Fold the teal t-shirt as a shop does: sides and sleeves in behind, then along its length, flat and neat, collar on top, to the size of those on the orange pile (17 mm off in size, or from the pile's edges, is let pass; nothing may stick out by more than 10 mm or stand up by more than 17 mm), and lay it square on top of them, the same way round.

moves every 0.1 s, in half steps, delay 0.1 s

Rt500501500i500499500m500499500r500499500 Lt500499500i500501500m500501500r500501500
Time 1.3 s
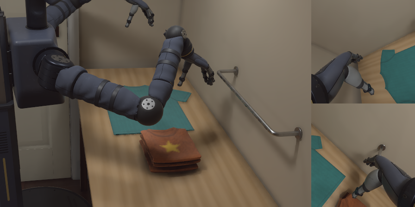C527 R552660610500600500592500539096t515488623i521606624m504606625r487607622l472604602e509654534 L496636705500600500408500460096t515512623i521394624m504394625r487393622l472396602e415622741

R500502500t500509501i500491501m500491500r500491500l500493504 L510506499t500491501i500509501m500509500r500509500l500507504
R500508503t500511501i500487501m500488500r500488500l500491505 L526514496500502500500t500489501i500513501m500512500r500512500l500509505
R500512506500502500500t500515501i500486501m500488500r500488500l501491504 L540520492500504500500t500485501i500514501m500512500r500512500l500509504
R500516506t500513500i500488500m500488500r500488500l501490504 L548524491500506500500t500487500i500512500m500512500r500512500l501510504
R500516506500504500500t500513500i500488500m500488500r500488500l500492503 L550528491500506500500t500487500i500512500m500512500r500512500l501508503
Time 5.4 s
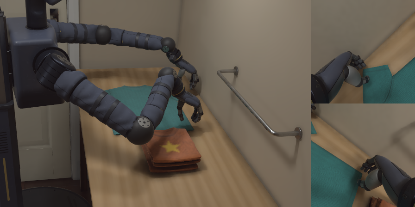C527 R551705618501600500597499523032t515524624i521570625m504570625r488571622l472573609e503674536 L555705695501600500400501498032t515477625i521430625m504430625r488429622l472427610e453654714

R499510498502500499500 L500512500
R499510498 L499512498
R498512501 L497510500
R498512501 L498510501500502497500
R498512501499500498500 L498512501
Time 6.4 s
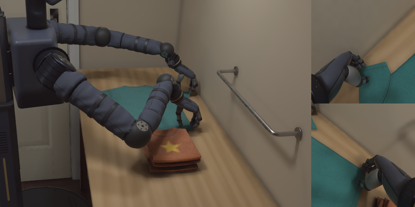C527 R551711618503600501597497523032t515524624i521570625m504570625r488571622l472573609e501677535 L555711695502600500400502499032t515477625i521430625m504430625r488429622l472427610e452657714

L500506500
hold
hold
R500500500
R500504500 L500504500
R500506500 L500506500
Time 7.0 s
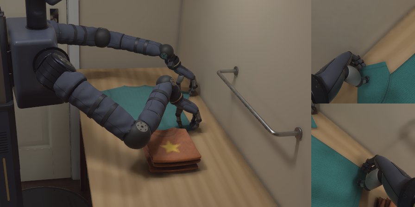C527 R551712618503600501597497523032t515524624i521570625m504570625r488571622l472573609e501677535 L555712695503600500400503498032t515477625i521430625m504430625r488429622l472427610e452658714

R500508500 L500508500
R500508500
R500508500t500499500 L500508500
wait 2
L500510500
R502510499t500498501
hold
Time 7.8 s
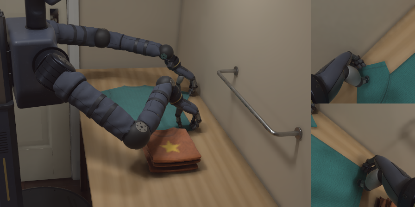C527 R551713618503600501597497523031t515524624i521570625m504570625r488571622l473573609e501678535 L555713695503600500400503498032t515476624i521430625m504430625r488429622l472427610e452658713

Lt501501500
L501508502
hold
R500510500
Rt500504500i500495500m500496500r500495500l500495500 Lt501496500i500505500m500505500r500505500l500504500
R499508498 L498510501t500496500
R496508498t500505500i500495500m500496500r500495500l500495500 L496510501i500505500m500505500r500505500l500505500
R496510498t500505500i500495500m500496500r500495500l500495500 L496510501t500496500i500505500m500505500r500505500l500505500
R496510498t500504500i500495500m500496500r500495500l500495500 L496510501t500496500i500505500m500505500r500505500l500506500
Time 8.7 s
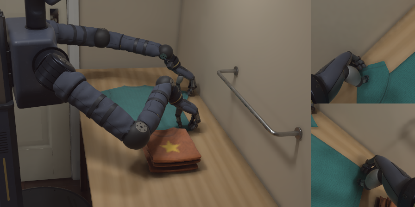C527 R550713618502600501597497523025t515527624i521566625m504567625r488566622l472569609e501678535 L554713695503600500400503498024t515474624i521435625m504434625r488434622l472431610e451658714

R496510498499500498500t500504500i500495500m500496500r500495500l500495500 L496510501i500505500m500505500r500505500l500506500
Rt500504500i500494500m500496500r500494500l500495500 L496510501t500497500i500505500m500505500r500505500l500506500
R496510498t500504500i500494500m500496500r500495500l500495500 L494510500t500497500i500505500m500505500r500505500l500506500
R496510498t500505500i500494500m500496500r500494500l500495500 L493510501t500497500i500506500m500505500r500505500l500506500
R496510498t500505500i500494499m500496500r500494500l500495500 L494512502t500497501i500506500m500505500r500505500l500506500
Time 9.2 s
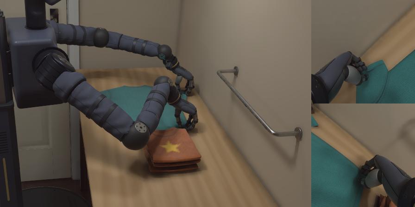C527 R549713618503600501597497523013t515532624i521558626m504561625r488558622l472561609e500678535 L553713695503600500400503498012t515469624i521442626m504442625r488441622l472440610e450658715

R496510498t500505500i500494499m500496500r500494500l500495500 L494512502t500497501i500506500m500505500r500505500l500506500
R496510498t500505500i500494500m500496501r500494500l500495500 L496512501t500497500i500506499m500505500r500505500l501506500
R497510497t500505500m500496500r500494500l500495500 L496512501t500496500i500507498m500505500r500505500l501506499
R499510498t500506500i500494499m500495500l500495500 Lt500495500m500505500r500506500
Rt500507499m500494499l501496500 Lm500505500
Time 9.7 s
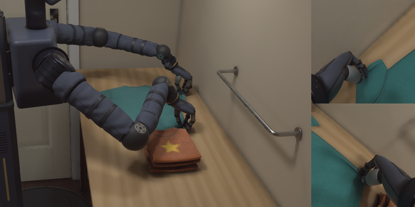C527 R548713617504600501597496523002t515537625i521552626m504555626r487550622l472553609e500678534 L552713695504600500400504498000t515464624i521449626m504448625r488449622l472449610e449659717

Rt500503499i499497499 L498512501501500502500t501495499m500502499
Ri499498499m500494500 Lt503476490i498514494m501507496
Rt501518494i498490496m500496498 Lt505461479i497523489m501512493
Rt504534484i498482491m501493495 Lt507455472i496527485m501514492
Rt507548471i497474486m501490492 Lt507456473
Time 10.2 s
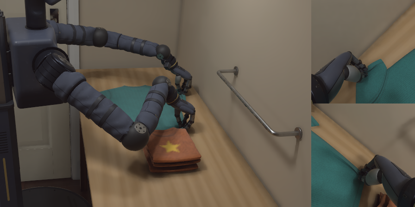C527 R548713617504600501597496523000t515537625i521550625m504549626r487547622l473549609e500678534 L552713695504600500400504498000t515461625i521449626m505450626r488453622l473451609e449658717

Rt507547471
hold
Lt507458474
hold
R500508500 L498508501
R500506500 L496500501
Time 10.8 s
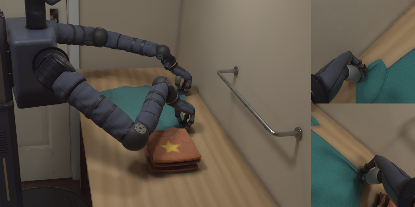C527 R548713617504600501597496523000t515542624i522551626m506550625r487547622l473549609e500678534 L552713695504600500400504498000t515460624i522449626m504451625r488453622l473451609e449659717

R499502498 L496490501500498500500
R497498500500500500500 L494478500500496500500
R497496500 L492470499
R496492498t507543473 L489468496499496498500
R496490498502500499500t507542473 L487468498499496498500
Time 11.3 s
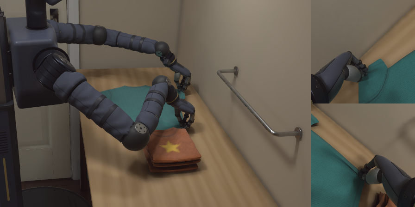C527 R547712617503600501597496523000t514543624i522549625m506551625r487547622l473549609e500678534 L550708695503600500400503496000t515460624i522449626m504450625r488453622l473451609e448657719

R494490500500500497500m499487493 L485468497500496500500
R493490498 L482468497502496499500
R493490498 L479472494502496499500
R493492498502500499500 L478474495500496500500
R492492499 L476476494499496498500
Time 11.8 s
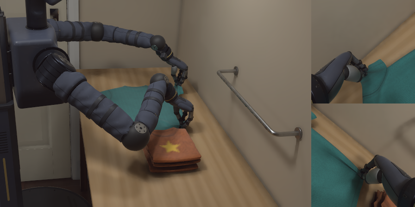C527 R546709617505600501597495523000t513546623i522548625m506553626r487547622l473549609e500677533 L545700694505600501400505492000t515460624i522449626m504450625r488453622l473451609e445654723

R492494499 L476476494499496498500
R493494498499500498500 L476480494500496500500
R493494498 L478484495e488486513
R493496498 L480488496500498500500
R494498500 L483490496
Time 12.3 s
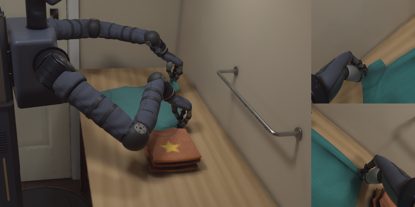C527 R544707616506600501597494523000t513546623i522547625m506553626r487547622l473549609e500677532 L539695692506600501401506489000t515460624i522449626m504450625r488453622l473451609e441651727

hold
hold
R500500500
hold
hold
hold
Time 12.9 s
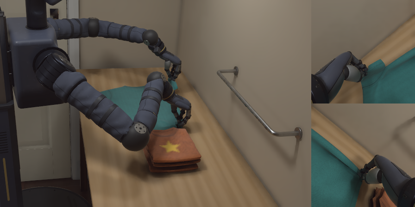C527 R543707616506600501597494523000t513546623i522547625m506553626r487547622l473549609e500677532 L538694692506600501401506488000t515459624i522449626m504450625r488453622l473451609e440651728

R497498500502500496500 L493494498500498497500
R496498498502500493500 L486490496500498494500
R495498497502500493500 L479486494502498493500
R494496500502500493500 L475486495501498492500
R494496500502500490500 L474486494501498492500
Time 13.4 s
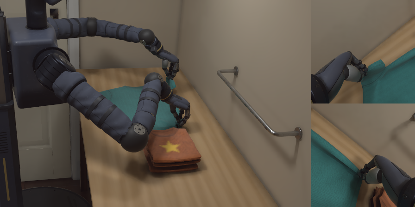C527 R543707616510599503597490523000t513546623i522547625m506553626r487547622l473549609e499678531 L535691691510599502401510487000t515459624i522449626m504450625r488453622l473451609e437650730

R493496498502500490500 L474488494502496490500
R495496497502500490500 L472488492502496490500
R495498497502500490500 L471490494502496490500
R492500497504500489500 L469494492502498490500
R492500497502500487500 L467496492501496489500
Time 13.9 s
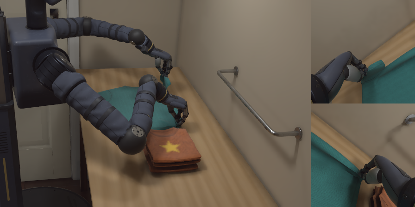C527 R542706616519598505595480522000t513546623i522547625m506553626r487547622l473549609e497678529 L528688689519598504403520484000t515459624i522449626m504450625r488453622l473451609e431651734

R493500498502500487500 L467498492502496487500
R493500498504500489500 L467502492502496487500e476504512
R493502498504500489500 L468506493502496490500e478504511
R492504497501500489500 L471508494502498490500
R492502497502500490500 L471512494502498490500
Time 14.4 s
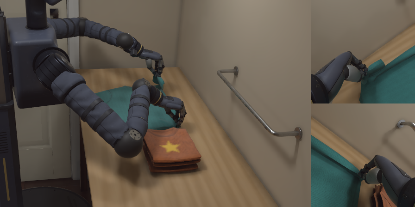C527 R540706615530595508593469522000t513546623i522547625m506553626r487547622l473549609e495680526 L519688687530595506407530481000t515459624i522449626m504450625r488453622l473451609e425653737

R492502499502500490500 L471514494502496490500
R494504500502500490500m499485492 L474514494501496492500
R494504500502500490500 L476514494502498493500
R496504498502498493500 L480514496502498493500
R496504498502498496500 L483512496500498494500
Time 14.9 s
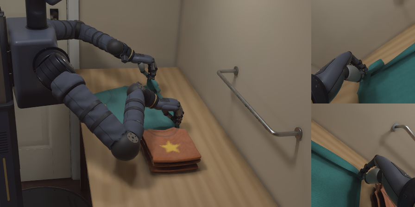C527 R539707615538592509589461521000t514546623i522548625m508553626r487547622l473549609e493682524 L512692686538592509410539479000t515459624i522449626m504450625r488453622l473451609e420658739

R497502497500500497500
L497502500502500499500
R500500500
L499500498500500500500
hold
L500500500
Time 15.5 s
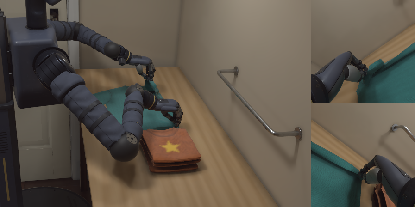C527 R538707615540591510589459521000t514546623i522548625m508553626r487547622l473549609e492682524 L511693685539591509411541479000t515459624i522449626m504450625r488453622l473451609e418660739

hold
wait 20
R497500500502500499500 L493502498500500497500
R494500500502500496500 L485504495
R493500498500500494500 L479506494502500496500
R492500497500500494500 L478508495502500493500
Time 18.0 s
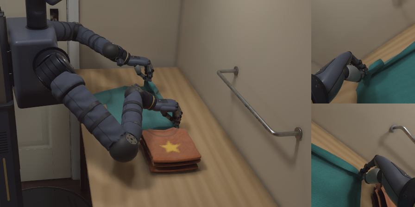C527 R538707614541590510588457521000t515546623i522548625m508553626r487547622l473549609e492683523 L509694685541591509412542479000t515459624i522449626m504450625r488453622l473451609e417661739

R490502498500500494500 L476512494502500493500
R489502496502500493500 L475512495500500494500
R489502496502502493500e496500495 L475512495500500494500
R490502498502502493500 L474514494502500493500
R490502498502500493500 L476516494503500492500
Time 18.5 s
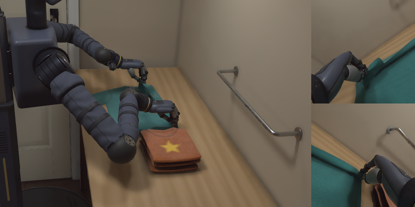C527 R535707614547588511585452520000t515546623i522548625m508554626r487547622l473549609e490683522 L503697683546588511414548480000t515459624i522449626m504450625r488453622l473451609e412664740

R489502499502500493500 L478518495502500493500e484512500
R490502498502500493500 L479520494502500493500e486510502
R490504498502500493500 L480520496502500493500
R490504498502500493500 L480520496502500493500
R490504498502500493500 L483520496502500493500
